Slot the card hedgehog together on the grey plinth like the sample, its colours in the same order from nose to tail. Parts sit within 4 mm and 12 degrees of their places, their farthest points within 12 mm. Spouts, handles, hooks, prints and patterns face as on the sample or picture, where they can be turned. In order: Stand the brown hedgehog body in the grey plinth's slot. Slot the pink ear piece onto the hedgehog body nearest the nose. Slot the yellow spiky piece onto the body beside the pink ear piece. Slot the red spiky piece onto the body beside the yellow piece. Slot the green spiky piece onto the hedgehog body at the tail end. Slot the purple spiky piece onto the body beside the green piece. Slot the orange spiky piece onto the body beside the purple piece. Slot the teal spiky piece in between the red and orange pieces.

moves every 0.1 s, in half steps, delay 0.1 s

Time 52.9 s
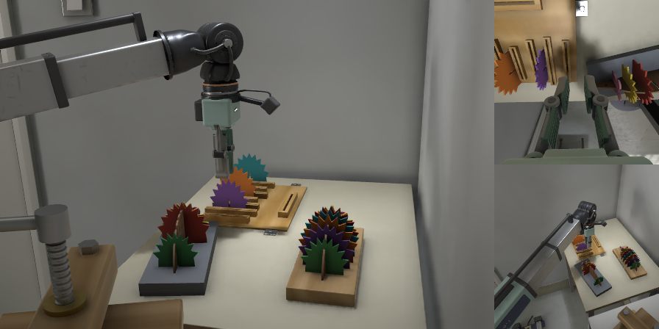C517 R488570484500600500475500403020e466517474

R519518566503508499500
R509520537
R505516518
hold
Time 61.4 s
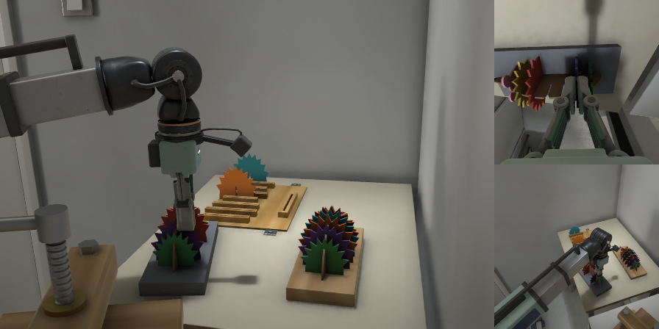C517 R474577438500600501497501400007e450524432

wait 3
R500494500
R500486500
R500468500
R501454503
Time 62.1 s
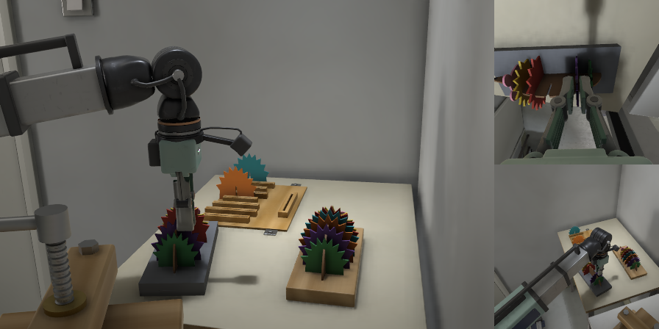C517 R474577438500600501497501400008e450523432

R504454515500502500500
R508464532
R515478561500506500500
R522488589500508500512
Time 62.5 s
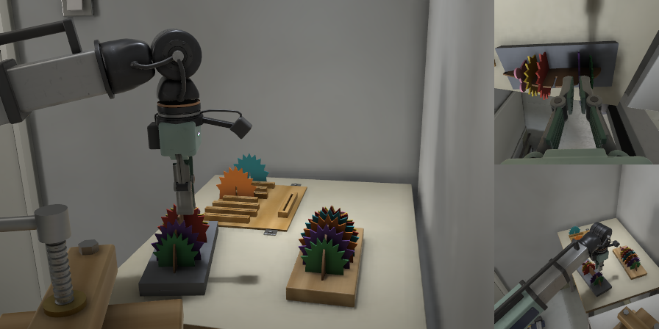C517 R474570439500600501496501400008e450518434

R527496614500510500500
R530500628500510500500
R531500634500510500500
R531500637500510500500
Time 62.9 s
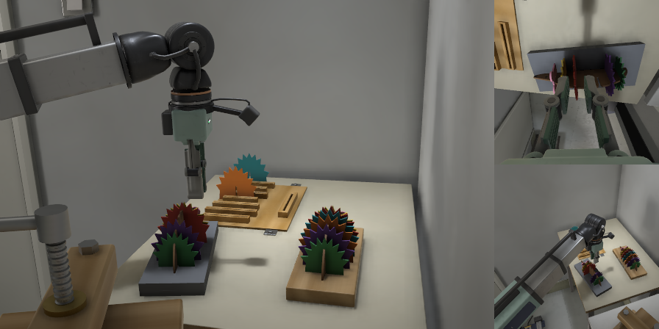C517 R478569455500600500492500400020e454516447

R533500638500512500500
R533500638500512500500
R533500638500512500500
R533500638500512500500
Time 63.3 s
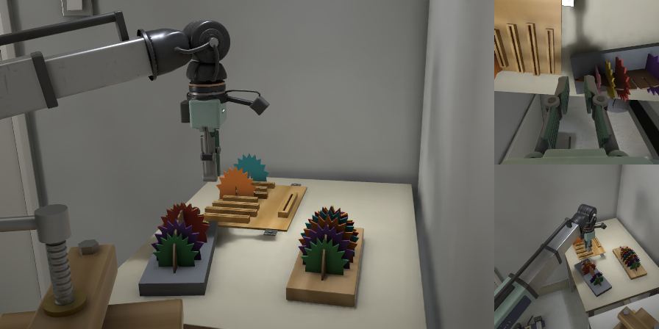C517 R483569476500600500486500401020e460516467

R533500638500512500500
R531502637500510500500
R530504628501510498500
R527508617501510498500
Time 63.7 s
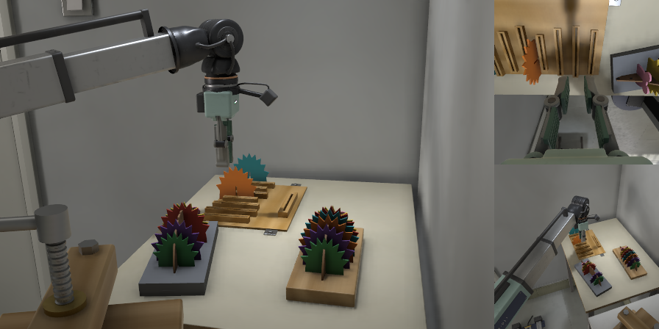C517 R487569498500600499479499402020e466516486

R522516589
R514524562
R507526533
R503520517
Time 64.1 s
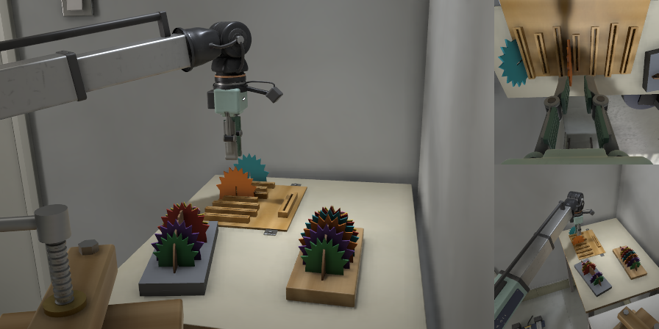C517 R491571514500600499475499403020e470517501

R501512506
hold
hold
hold
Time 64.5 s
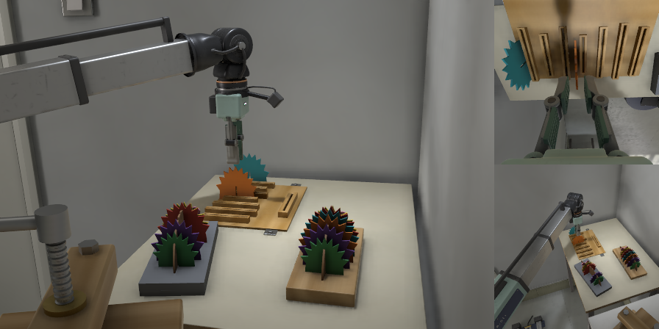C517 R491573516500600500475500403020e470519503

R500504500
R499510502
R499520502
R499528502
